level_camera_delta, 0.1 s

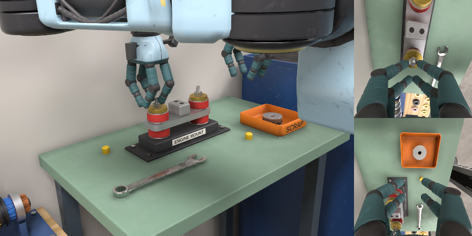R 155 197 831, 0 100 0, 65 0 -76, 33, tips 18 -25 130, 19 24 131, -19 25 131, -19 -25 131. L -65 227 737, 0 100 0, 72 0 -69, 14, tips 19 14 130, 19 -15 130, -19 -8 131, -19 7 131. Base. Camera 346, -1 35 94, 100 4 0

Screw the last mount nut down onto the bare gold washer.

R500500499500500500499t500500500i500500500m500500500r500500500 L496471488500478501512t500509501i500492501m500488500r500513500 B500500500
